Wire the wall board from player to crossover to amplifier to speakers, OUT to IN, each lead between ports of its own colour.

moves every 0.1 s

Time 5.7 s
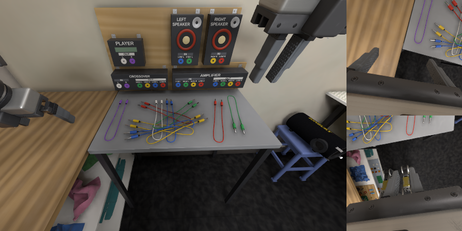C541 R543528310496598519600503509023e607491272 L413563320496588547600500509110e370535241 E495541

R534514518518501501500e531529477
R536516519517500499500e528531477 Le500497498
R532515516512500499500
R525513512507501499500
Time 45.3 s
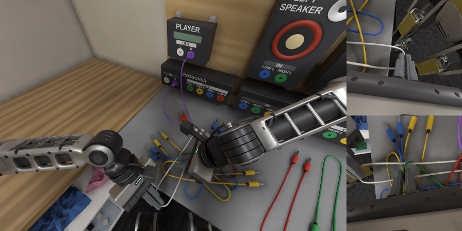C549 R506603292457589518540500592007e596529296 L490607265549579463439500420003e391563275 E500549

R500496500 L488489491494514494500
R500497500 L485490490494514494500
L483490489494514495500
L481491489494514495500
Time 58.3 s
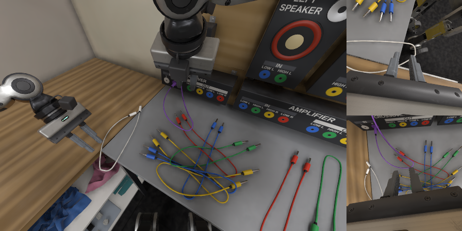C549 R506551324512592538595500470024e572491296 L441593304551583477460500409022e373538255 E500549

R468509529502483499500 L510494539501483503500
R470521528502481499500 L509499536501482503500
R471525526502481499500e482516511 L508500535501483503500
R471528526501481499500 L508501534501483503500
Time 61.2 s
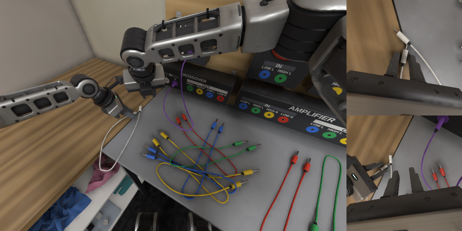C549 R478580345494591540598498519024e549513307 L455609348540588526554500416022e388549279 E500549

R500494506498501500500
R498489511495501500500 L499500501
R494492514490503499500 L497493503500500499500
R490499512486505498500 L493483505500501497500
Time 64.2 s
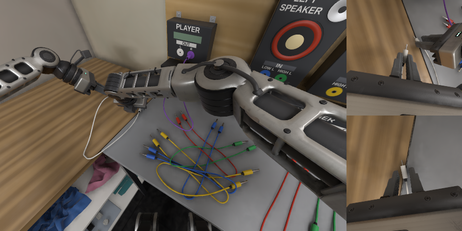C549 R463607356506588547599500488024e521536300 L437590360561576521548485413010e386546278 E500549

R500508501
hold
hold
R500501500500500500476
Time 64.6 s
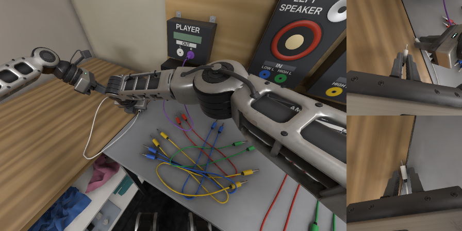C549 R463609356506588547599500488021e521538300 L437590360561576521548485413010e386546278 E500549

hold
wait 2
R500499500
R502491500500500501500
R505479501500502502500 L501500501
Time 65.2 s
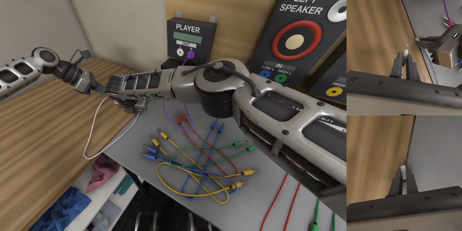C549 R463607356505588547599500488010e522536300 L437590360561576521548485413010e386546278 E500549

R511466503500505504500 L509499504500499499500
R517457505501507507500 L519499508499497498500e507499509
R523454508502510510500 L530501510498492495500e508501510
R526456509502512511500 L539503509497488492500
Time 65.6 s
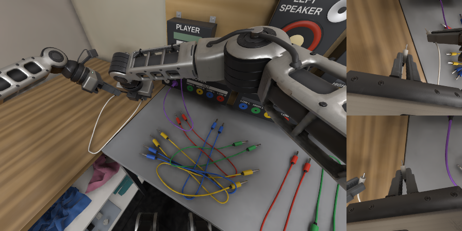C549 R470590358501588548597511478010e534525306 L444590363563574523552482416010e389546281 E500549

R527459510503513511500 L540506506496485493500
R528461511504514511500 L538505505496484495500
R530461512504513510500e534480501 L535505504496484499500
R532461513503511509500e534479498 L534505504495486504500
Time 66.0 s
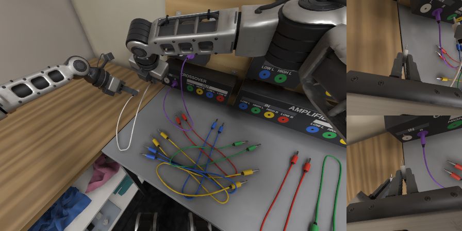C549 R482573362497585553588528460010e550516307 L461593365562571533568473432010e392549284 E500549

R534462514502508506500e532480496 L531503505495488508500
R534465514502506503500 L531502505494489510500
R528477511501503501500 L532499506494490511500
R521490509 L533496507493492511500
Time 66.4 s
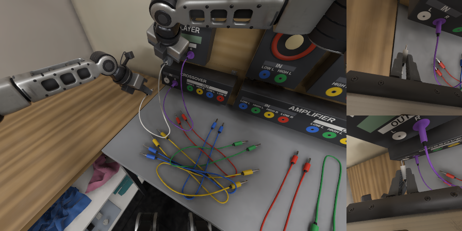C549 R496558368497583556582534453010e562509306 L475593367545582536581479446010e402545294 E500549

R511497506 L527492508495495508500
R503499502 L519490507497497505500
L509493504
hold
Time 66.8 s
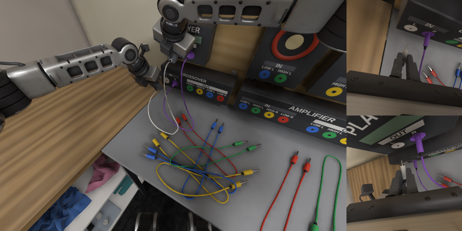C549 R499558369497583556582534453010e564509305 L484590370536587533586483451010e413541301 E500549

hold
hold
hold
hold
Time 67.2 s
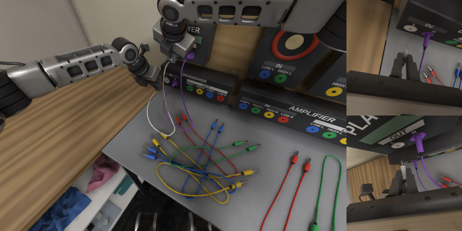C549 R499558369497583556582534454010e564509305 L484590370536587533586483451010e413541301 E500549

hold
hold
hold
hold
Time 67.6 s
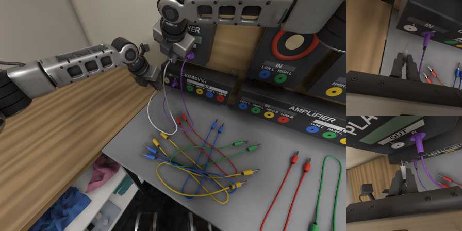C549 R499558369497583556582534454010e564509305 L484590370536587533586483451010e413541301 E500549

hold
hold
hold
hold
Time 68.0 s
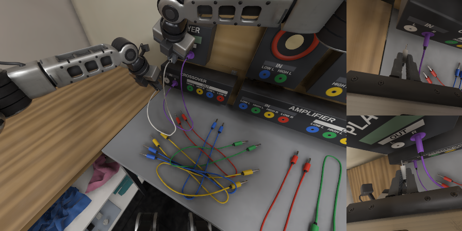C549 R499558369497583556582534454010e564509305 L484590370536587533586483451010e413541301 E500549

hold
R504500506 L504499506e506496503
R507499512 L508498513
R508499515 L509499515
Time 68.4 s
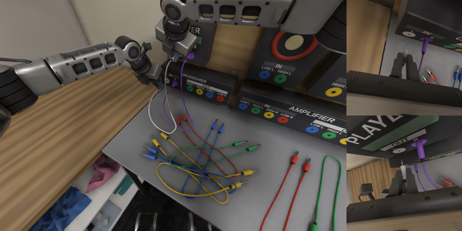C549 R501558373497583556582534454010e564510306 L486590374536587533586483451010e416540302 E500549

R507500513 L508500513
R506500510501500500500 L506500510
R505500508 L504500508
R504500506 L503500506
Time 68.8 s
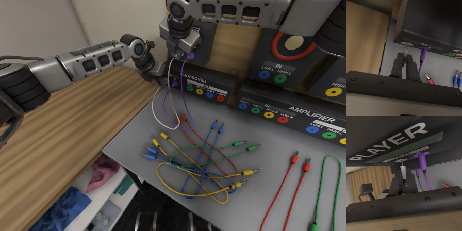C549 R503558377497583556582535454010e565511306 L488590378536587533586483451010e421540304 E500549

R502500504 L502500504
R502500503 L502500503
hold
hold
hold
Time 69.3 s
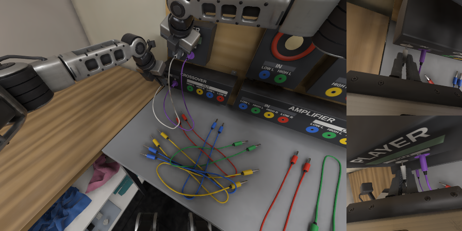C549 R503558377496583556582535454010e565511306 L489590378536587533586483451010e423540305 E500549

R506500509 L502500504501500499500
R511499515501501499500 L504499507
R513499516 L505499509
R514499518503502499500 L506498510502499499500
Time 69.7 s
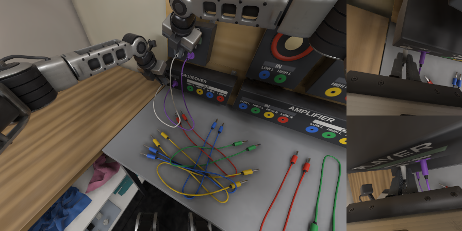C549 R505557380496584555582534454010e565512307 L490590380537587533585482451010e425541306 E500549

R514499517 L507497512
R515498518 L508497514
L508497514
R516498519 L509496514
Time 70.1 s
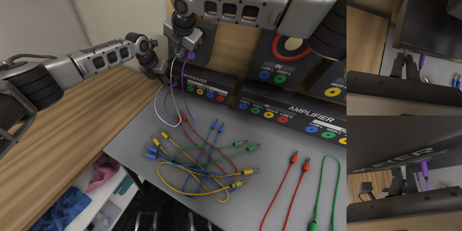C549 R505558381496584554582534454010e565513308 L491590382536588532586482451010e429540307 E500549

hold
L509496515
hold
hold
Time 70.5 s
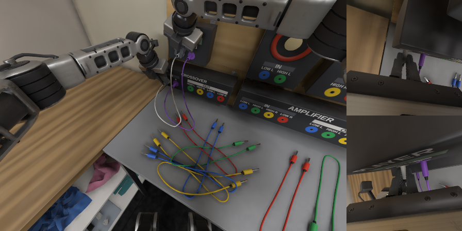C549 R505558381495584554582534454010e565513308 L491590382535588531586483452010e430540308 E500549

R509499510 L505498507
R502500502503502499500e501493498 L501499501504500498500
R500500500 L500499499
R501500500501501499513 L500499499501500499513
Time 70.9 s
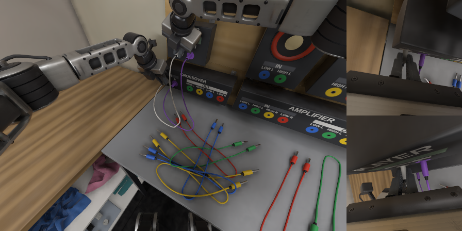C549 R504558379496583555582535454010e564511306 L489590380536587533586483451010e425540305 E500549

L501499500
R499500500 L499500500
hold
R499498498 L498499499
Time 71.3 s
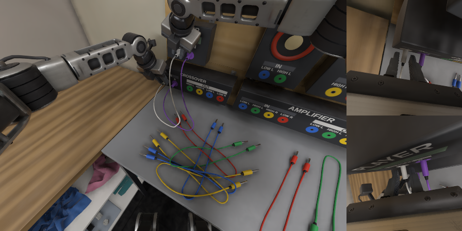C549 R504558379497583556582534454023e564511306 L489590380537587533586482451023e425541305 E500549

R501490493 L496491496
R503483488 L494481493
R506483484 L494477492
R512488482 L496475492e489486498
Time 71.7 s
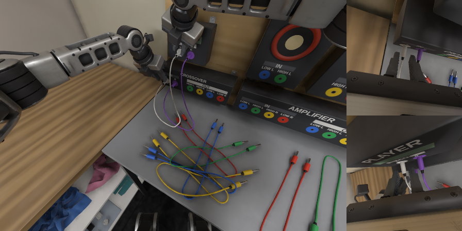C549 R505552375497583556582534454023e568508305 L487583378537587533586483451023e420538304 E500549

R524496478 L497467489e488479498
R536501472498499500500 L496457485499500501500e489476498
R542506470497498500500 L497452481499501502500
R543510472496497500500 L500454479498501502500
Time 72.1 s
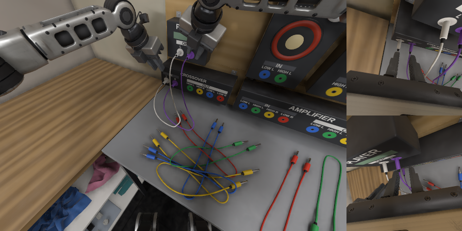C549 R519552363496584555582534454023e584507299 L486566371536587533586483451023e415528303 E500549

R543512473495496499500e543504477 L507461473498501503500
R543512473494496498500 L516470466498502503500
R543511473494496498500 L524484462499502503500
R543512473494497498500 L530498461499501503500
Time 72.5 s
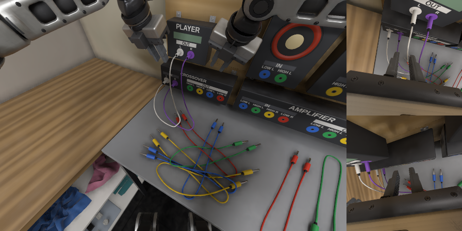C549 R538556352495588548586529457023e602509288 L492553357533590530585486450023e415521303 E500549

R543513473495497498500 L533508462500501503500e512493504
R542514473496497498500 L534513464500502503500
R541517473496498498500 L534518467501502503500
R538521475497499498500 L535523471502501502500
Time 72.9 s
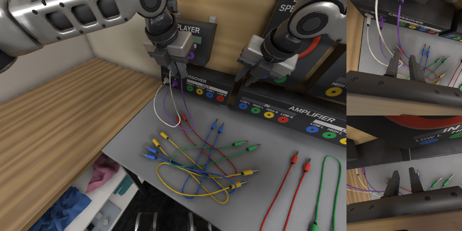C549 R556563340495591542588524459023e617515274 L506558342529591530585491448023e422520305 E500549

R527521482 L534529476503501502500
R516518489 L533533480503501502500
R507511495 L531537486503501501500
L530540491504501501500
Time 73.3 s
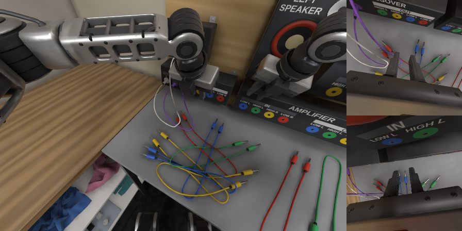C549 R564570334496591541588523459023e622520265 L521572333527590534584495446023e434525308 E500549

L528542496504501501500e529518502
Re499496501 L527543498503501501500e528519501
L526544498503500500500e529521499
L525542498
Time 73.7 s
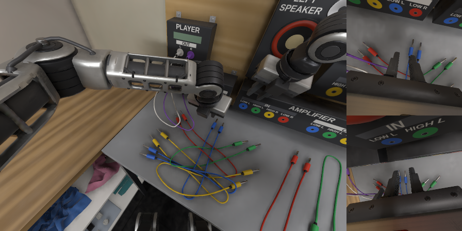C549 R564570334496591541588523459023e622519265 L533591332526589539584499446023e447533308 E500549

L520534499501501500500
L514523500
L507512499501500500500
hold
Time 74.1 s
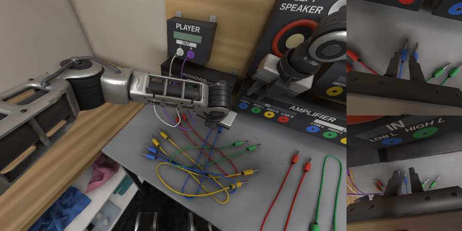C549 R564570334496591541588523459023e622519265 L539601331526588540584500445023e454540307 E500549

hold
hold
L500508502
L500516504499499500500
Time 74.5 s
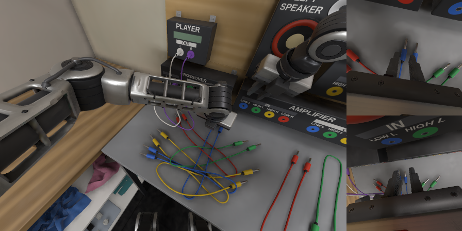C549 R564570334496591541588523459023e622519265 L539602331526588540584500445023e454540307 E500549

L501517503
L501512502500499500500
L501507501
L500503501
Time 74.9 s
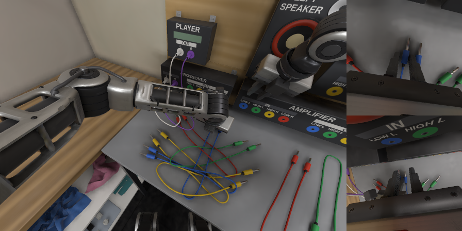C549 R564570334496591541588523459023e622519265 L540608332525588540585500447023e456544306 E500549

hold
L500501501500500500477
hold
hold
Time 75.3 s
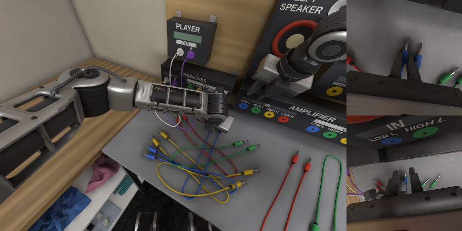C549 R564570334496591541588523459023e622519265 L540608333525588540585500447012e456544306 E500549

hold
L500496499
L499487498499500499500
L496473497497501497500e487486504
L491460495494503495500e479478506
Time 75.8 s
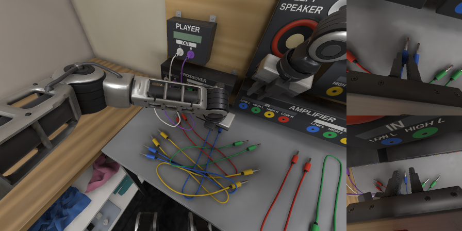C549 R564570334496591541588523459023e622519265 L539603332527588538584497446012e453541307 E500549

L486454494491505494500
L481455492489507493500
R497503500 L473461490488507494500
R491509500 L464471489489508496500
